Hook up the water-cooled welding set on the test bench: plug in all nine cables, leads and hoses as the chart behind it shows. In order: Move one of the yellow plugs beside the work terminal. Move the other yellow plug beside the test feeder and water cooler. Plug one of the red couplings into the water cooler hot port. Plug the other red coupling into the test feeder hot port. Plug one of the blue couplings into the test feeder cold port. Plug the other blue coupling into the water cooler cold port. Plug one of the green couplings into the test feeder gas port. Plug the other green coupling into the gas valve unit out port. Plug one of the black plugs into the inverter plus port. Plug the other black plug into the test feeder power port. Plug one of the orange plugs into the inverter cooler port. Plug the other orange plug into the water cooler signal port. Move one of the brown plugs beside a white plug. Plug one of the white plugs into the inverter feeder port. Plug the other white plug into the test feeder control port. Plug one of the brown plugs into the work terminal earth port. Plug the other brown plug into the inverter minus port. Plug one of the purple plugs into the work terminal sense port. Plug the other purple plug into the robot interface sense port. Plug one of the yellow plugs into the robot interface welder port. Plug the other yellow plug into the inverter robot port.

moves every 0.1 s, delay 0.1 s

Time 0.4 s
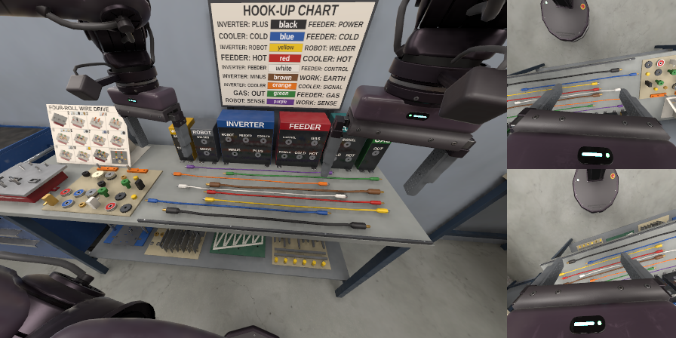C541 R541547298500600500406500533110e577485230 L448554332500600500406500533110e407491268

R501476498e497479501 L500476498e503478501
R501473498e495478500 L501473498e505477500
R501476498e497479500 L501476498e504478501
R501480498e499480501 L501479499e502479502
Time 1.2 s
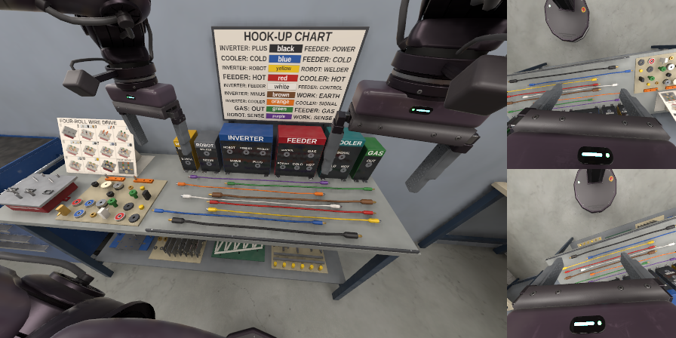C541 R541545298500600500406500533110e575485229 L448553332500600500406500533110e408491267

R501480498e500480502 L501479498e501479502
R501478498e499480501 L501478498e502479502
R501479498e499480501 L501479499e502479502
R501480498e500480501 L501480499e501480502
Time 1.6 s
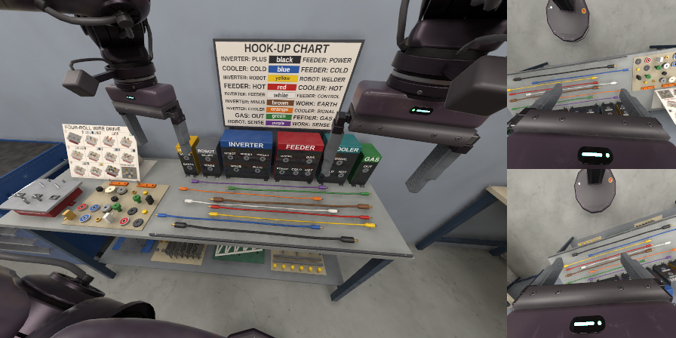C541 R541545298500600500406500533110e576485229 L448553332500600500406500533110e408491267

R501483499e502481503 L501482498e499481503
R500488499e505484504 L500488498e497485504
R500495498 L500494498
L501498498
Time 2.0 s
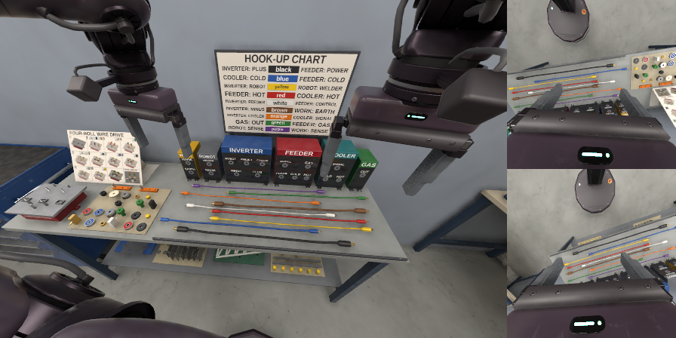C541 R541547298500600500406500533110e577485230 L448555332500600500406500533110e407491268

R501499498 L501499498
hold
hold
hold
B506495502
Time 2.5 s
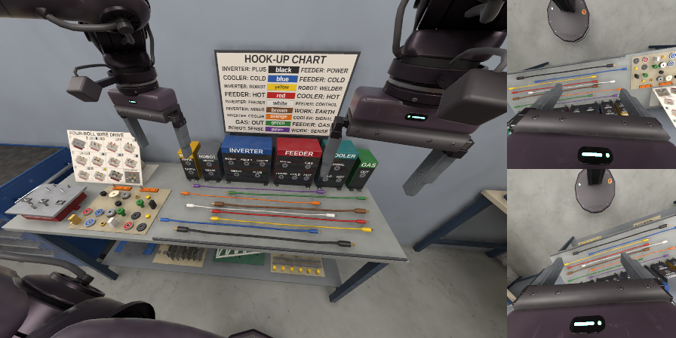C541 R541547298500600500406500533110e577484230 L448555332500600500406500533110e407490268

B516487506
B527478510
B536471513
B541467515
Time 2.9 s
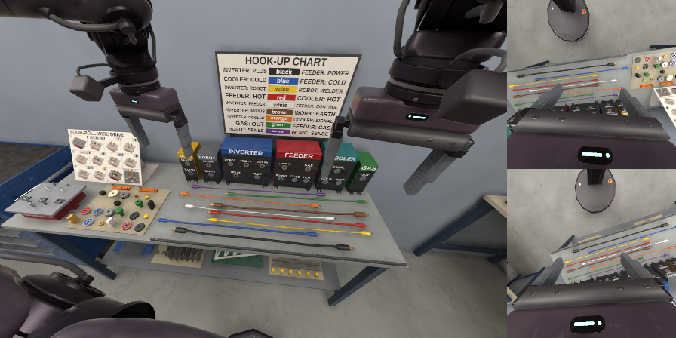C541 R542546299500600500406500533110e583485234 L449555333501600500406501533110e413490271

B541468515
B537471513
B529477510
B518486507
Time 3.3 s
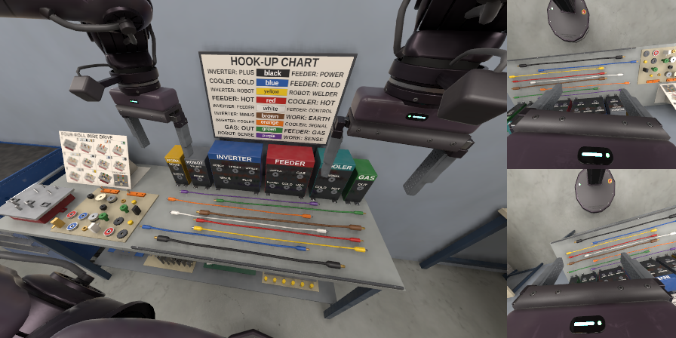C541 R540547298499600499406499533110e574484229 L447555332499600499406500533110e405490267

hold
hold
hold
hold
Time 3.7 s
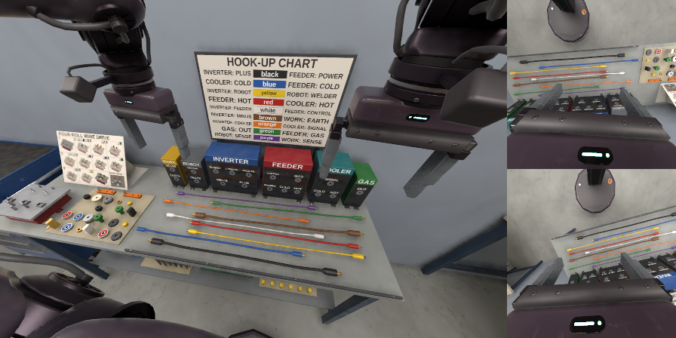C541 R540547297500600500406500533110e576484228 L447554331500600500406500533110e405490266

hold
hold
hold
hold
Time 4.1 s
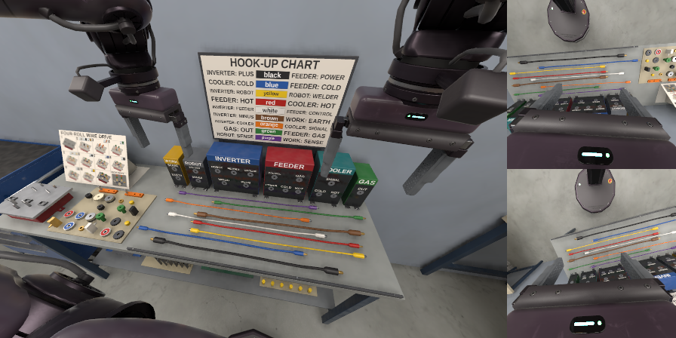C541 R541547299500600500406500533110e577484230 L448555332500600500406500533110e408490268

hold
hold
hold
L501501502
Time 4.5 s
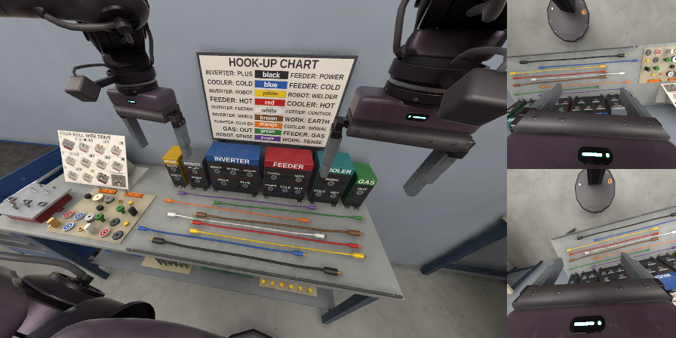C541 R541547298500600500406500533110e577484230 L447554332500600500406500533110e407490268

L500504505501502500500
L497507507501503499500
L494511508502504499500
L491515511503506498500
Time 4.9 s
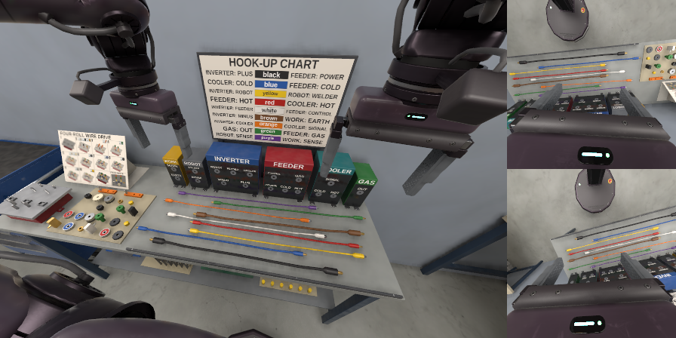C541 R541547298500600500406500533110e576484230 L446557335501600501407501536110e404492269

L490519515504507497500
L491524519505508497500
L492529521506508496500
L494533523507509495500
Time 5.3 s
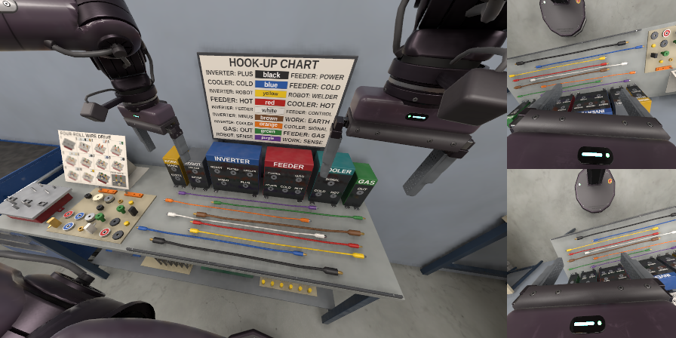C541 R541547298500600500406500533110e577484230 L442567343506600506412502547110e397499274

L496537524508509495500
L500541523510509494500
L504544522511509492500
L508546521512508491500
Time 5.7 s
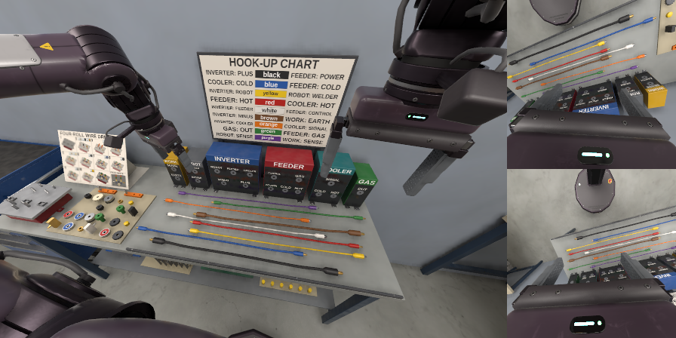C541 R541547298500600500406500533110e577484229 L441585354517597517419504559110e387512278

L512548520513506491500
L517549517513504491500
L522548514514501490500
L524546512515498490500
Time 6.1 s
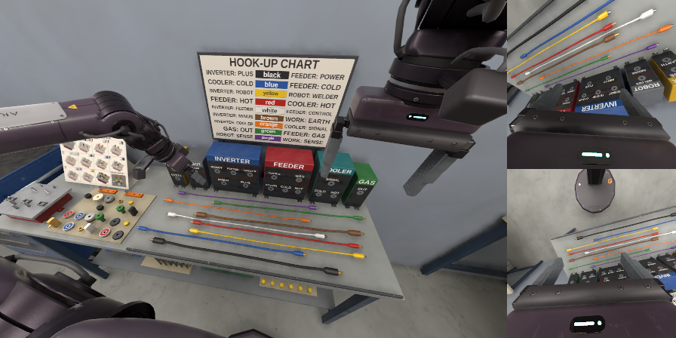C541 R541547298500600500406500533110e577484230 L446605362531590530425504566110e381526282

L523542509515495491500
R501500498 L519539507514490493500
L514535504512486495500
L508532500510483497500
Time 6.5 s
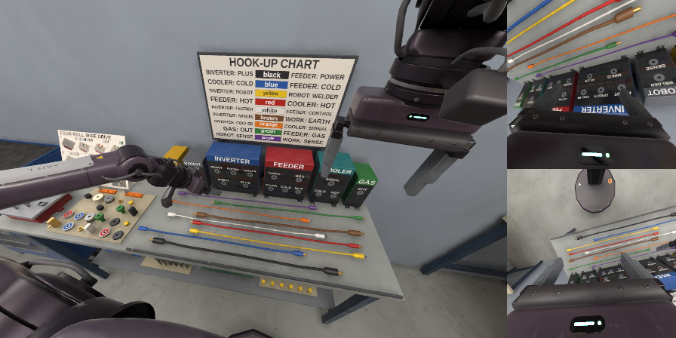C541 R541547298500600500406500533110e577484229 L456624367539577551420500560110e376548283

L503527498509481498500e502544494
L498520497508479498500e505539493
L493511499507476498500e506539492
L486505501506473499500e507536493
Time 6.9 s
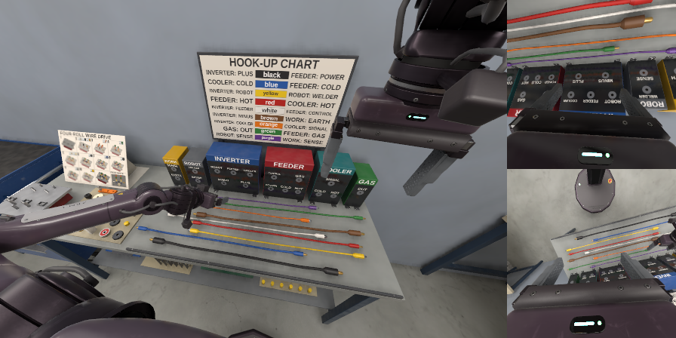C541 R541547298500600500406500533110e577484230 L457637368524567570406498535110e376568280

L481498503505472499500e509531496
L478496500504472498500e509528496
L477496496503472498500
L478498491501473498500
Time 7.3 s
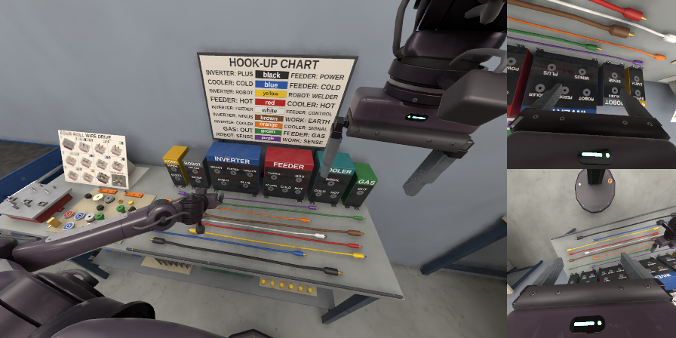C541 R541547298500600500406500533110e577484230 L448637369490562578401500487110e380584277

L481499487500475497500
L485500483498476497500
L488501481497478497500e512519500
L491502480497480497500
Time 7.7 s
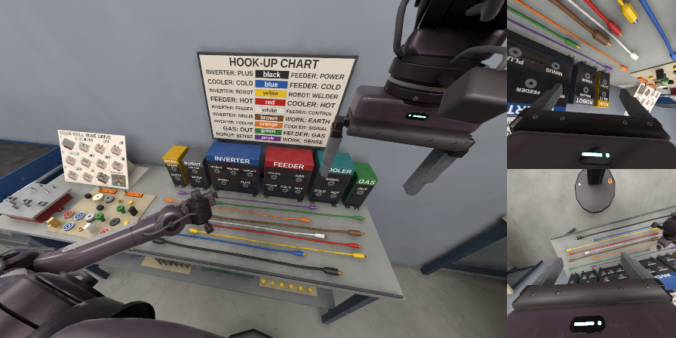C541 R541547298500600500406500533110e577484230 L440638363464564568413504451110e385593276

L494503480497482497500
L497503481496485497500
L499502483496488497500e509511500
L500502485497490498500e507507502
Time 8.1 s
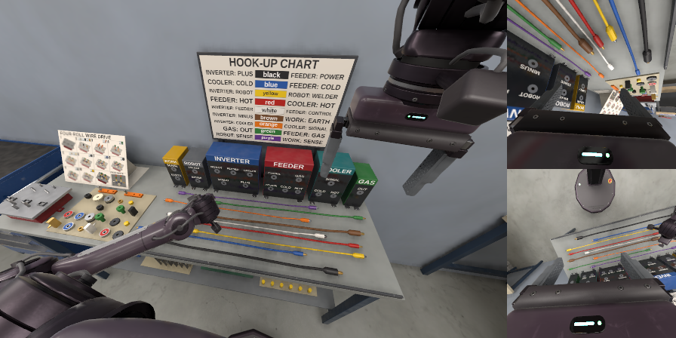C541 R541547298500600500406500533110e577484230 L437639356453569555427504432110e388597276

L500501488498492498500e506506502
L501501492498495499500e503505502
L501500495
hold
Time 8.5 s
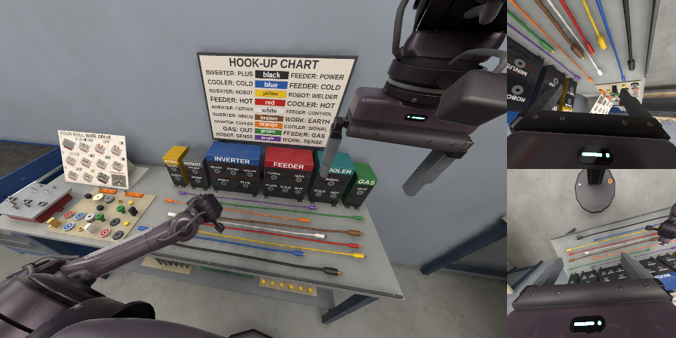C541 R541547298500600500406500533110e577484230 L437640351449573546436503423110e390599276

hold
L501499499
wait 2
R501500499
R502502502501499500500
R503505505502497499500
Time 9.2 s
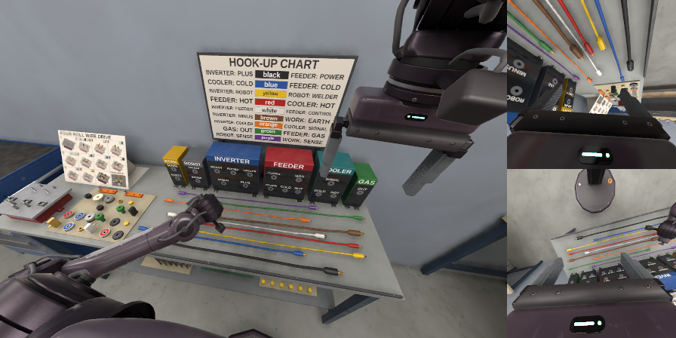C541 R541547299500600500406500533110e577484230 L437641350449573545436503423110e390599276

R503508508502496499500e504504511
R504510512502495499500e506506515
R504512515503494499500e507507516
R504514518505494499500e509509516
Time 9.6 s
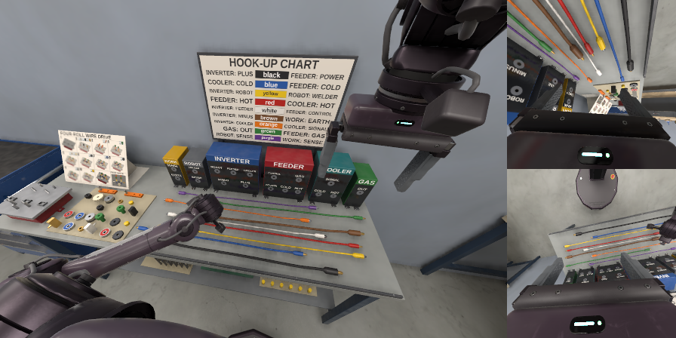C541 R542550303501600503404501528110e579486234 L437641351449573545436503423110e390599277

R504517520506493499500e510511518
R504519522506492499500e511513521
R504520525507492499500e512516522
R502522528508491499500e513518523
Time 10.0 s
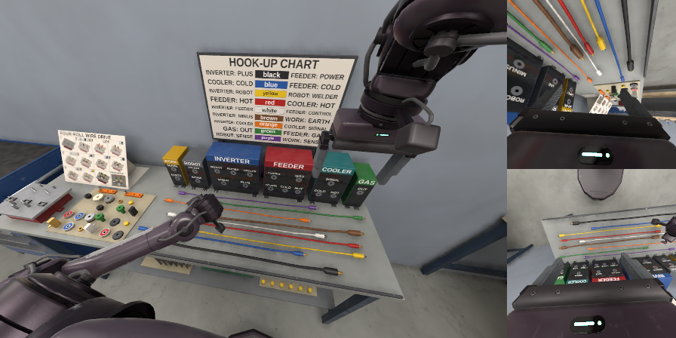C541 R543558313503599510401501517110e584491241 L437641350449573545436503423110e390599276

R501524529508491499500e513521524
R501526530509492500500e514524524
R500527531511493500500e516527523
R500527532512493500500e516530522
